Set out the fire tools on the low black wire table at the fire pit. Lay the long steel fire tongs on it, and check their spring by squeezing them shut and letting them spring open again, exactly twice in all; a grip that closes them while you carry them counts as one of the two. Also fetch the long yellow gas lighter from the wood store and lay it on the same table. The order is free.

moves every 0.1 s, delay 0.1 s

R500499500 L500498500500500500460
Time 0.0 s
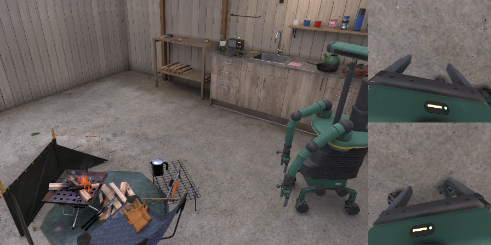C528 R747930812500600500505500600110e754784814 L718941710500600500505500600110e756805720

R501492502 L501493501500500500460
R501481506 L503484502500500500460
R501465510 L503470503
R501450514 L505455504
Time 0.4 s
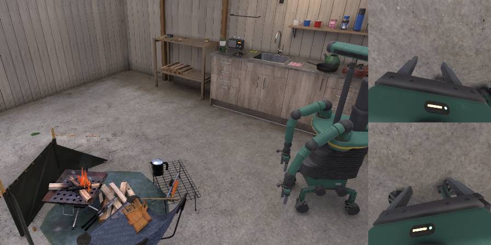C528 R748923814500600500505500600110e752776816 L719935711500600500505500600062e752796719

R501440518 L507443505
R502436519 L508436506
R502435520 L508433507500501499500
R502434520 L508433508
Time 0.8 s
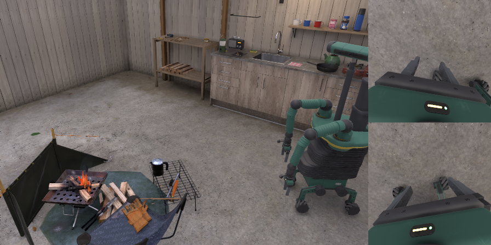C528 R748897822499600500506500600110e751750823 L721910713499600500506500600062e746767718

R502434520 L508434507
R502435519 L508434507
R502435519 L508434507
R502434520 L508434507
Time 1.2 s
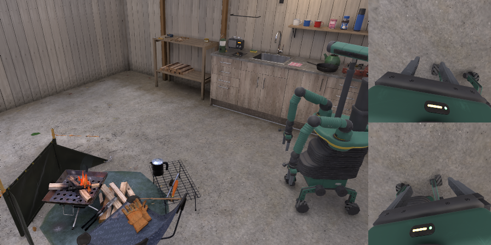C528 R748869830499600500505500600110e761724831 L725882716499600500506500600062e750740721

R502434520 L507433507
R502435520 L507433507500501499500
R502435519 L507434507
R501434519 L508434507
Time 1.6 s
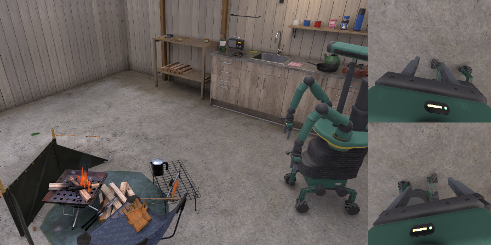C528 R749842838499600500505500600110e782702838 L728855718499600499507501600062e763716725

R502438518 L508434507
R502444517 L507434507
R501457513 L507434507
R500473508 L507433507
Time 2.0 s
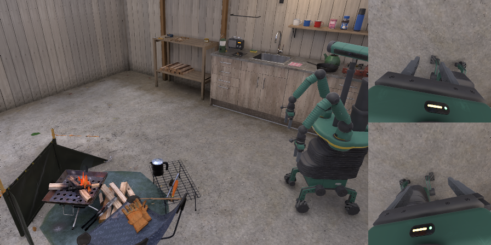C528 R750818845500600500505500600110e801692840 L731824721499600499507501600062e781700730

R500486504 L507433507501501499500
L507433507
L507434506
L507433506
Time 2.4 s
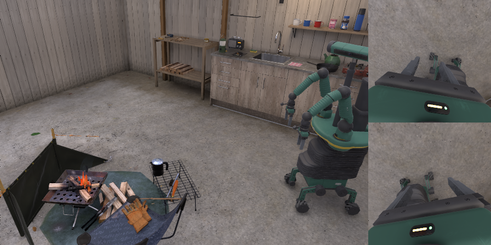C528 R750816846500600500505500600110e803692840 L734800724499600500508500600062e800691734

L507433506
L507433507
L507433507500501499500
L507433507
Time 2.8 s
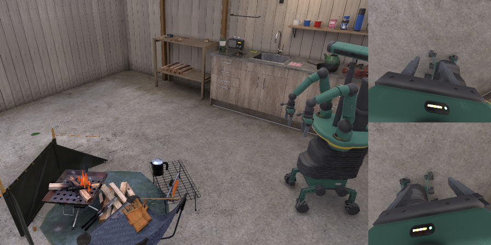C528 R750816846500600500505500600110e803692840 L737773726499600500508500600062e813688737

L507433506
L507434506
L507444506
L505457505
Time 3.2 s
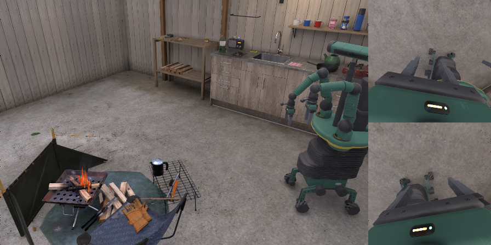C528 R750816846500600500505500600110e803692840 L740747729500600500509500600062e817688738

L503471503
L502482502
L502490501
hold
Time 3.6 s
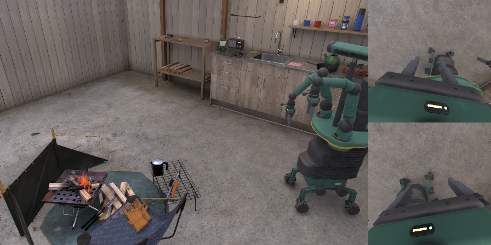C528 R749816846500600500505500600110e803692840 L741739730500600500509500600062e816688738

hold
hold
hold
R501498500
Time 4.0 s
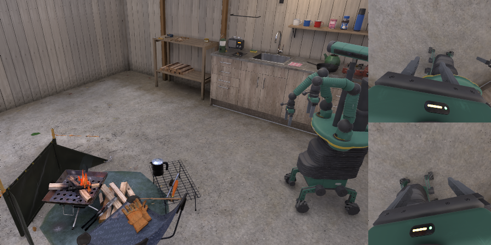C528 R750816846500600500505500600110e803692840 L741738730500600500509500600062e816688738

L501497500
R501498500
hold
hold
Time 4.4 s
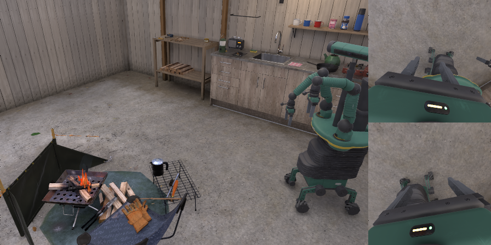C528 R750816846500600500505500600110e804692840 L741738730500600500509500600062e816688738

hold
B500497502
B499493506
B499488511
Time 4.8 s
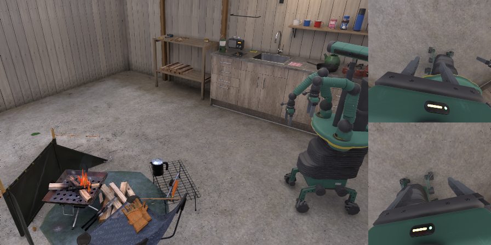C528 R749816846500600500505500600110e803692841 L741738729500600500508500600062e816688739

L502498503 B498483515
R501499503 B498478520
B498474524
B497470527
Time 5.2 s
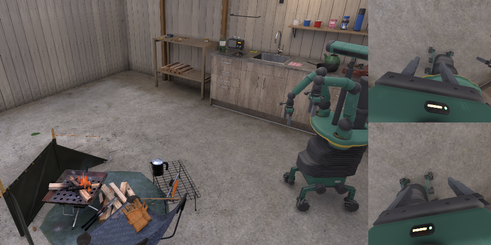C528 R747816850500600500499500600110e801692848 L746738733500600500502500600062e821688747

B497466531
B497462535
B497458539
B496454542
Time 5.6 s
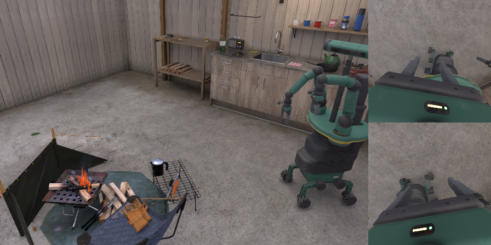C528 R743816856500600500488500599110e797692860 L754738740500600500492500600062e827688762

B496450545
B496446548
B496443552
B496441554
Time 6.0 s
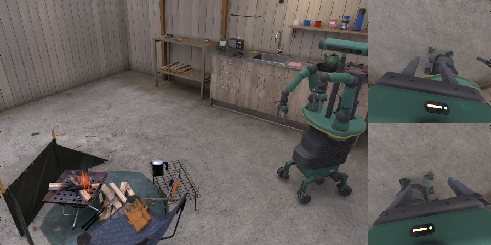C528 R735816866500600500472500596110e789692876 L765738754500600500475500597062e833688784

B497438556
B497435559
B496433561
B496432562
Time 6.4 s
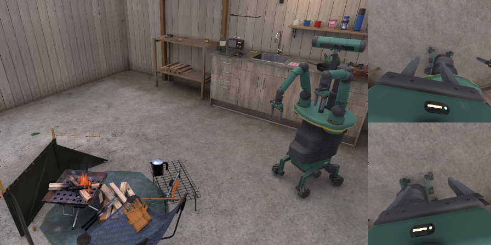C528 R726816873500600500457500590110e776692894 L774738767500600500460500592062e836688811

B496430564
B496428565
B496427566
B496427566
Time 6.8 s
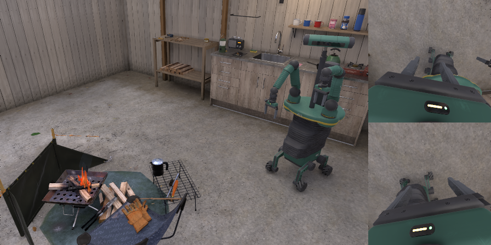C528 R713816881500600500440500580110e758692911 L781738786500600500442500582062e833688841

B496426567
B496426567
B497426567
B497427566
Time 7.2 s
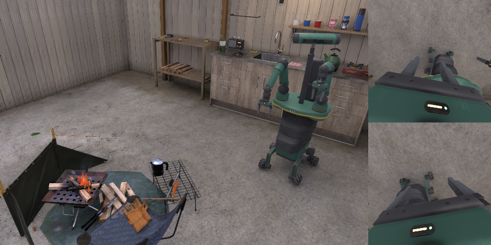C528 R696816886500600500423500564110e736692924 L784738810500600500425500566062e824688871

B496428566
B496429565
B496430563
B496432562
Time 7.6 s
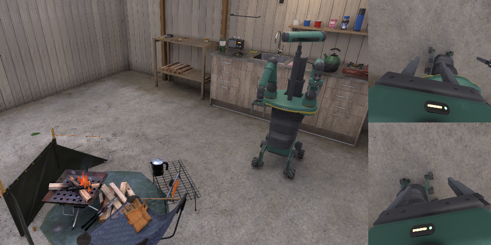C528 R683816887500600500413500549110e713692933 L783738827500600500415500552062e810688898

B496434560
B497436558
B497439556
B496442553
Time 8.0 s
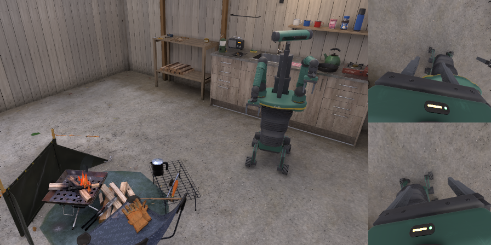C528 R668816885500600500405500531110e691692936 L778738847500600500406500534062e792688920

B496445550
B496448547
B497451544
B497455541
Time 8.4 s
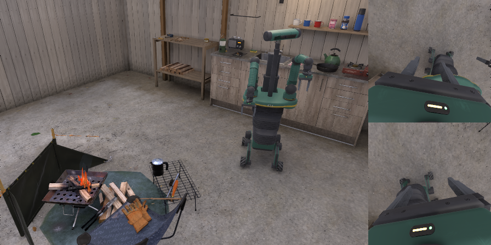C528 R659816883500600500402500519110e673692936 L773738859500600500402500522062e775688934

B497459538
B497463534
B497467530
B497472526
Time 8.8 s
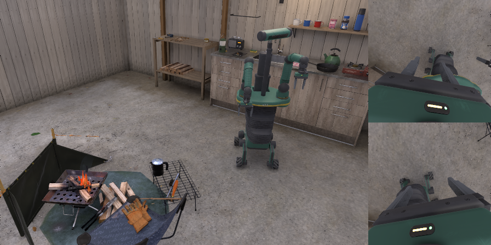C528 R651816880500600500400500507110e660692934 L767738869500600500401500510062e762688944

B498476522
B498480518
B498485513
B499490509
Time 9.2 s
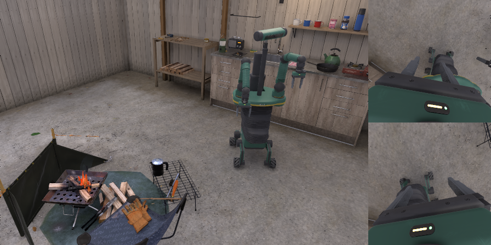C528 R648816878500600500400500502110e653692932 L764738873500600500400500505062e754688948

B500494505
hold
B497499501
B494498501
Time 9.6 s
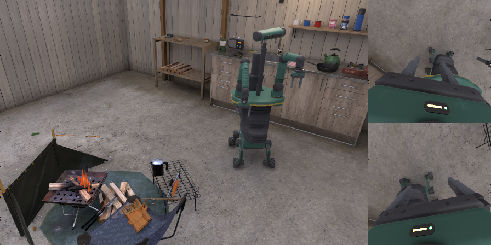C528 R648816878500600500400500501110e652692932 L764738873500600500400500505062e753688949

L500498503 B492495501
B489493502
B486491503
B483490504
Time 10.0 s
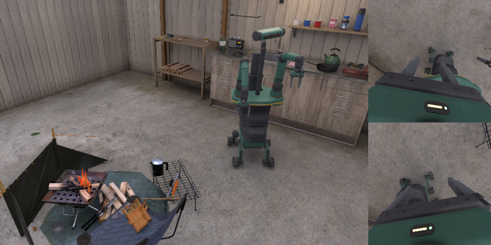C528 R646816882500600500400500501110e649692937 L762738879500600500400500504062e750688954

B480489504
B477487504
B475485505
B472484506
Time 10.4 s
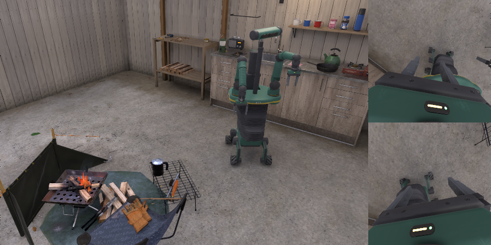C528 R641816892500600500400500499110e644692946 L758738890500600500400500503062e745688965

B469483506
B467481507
B465479507
B462477508
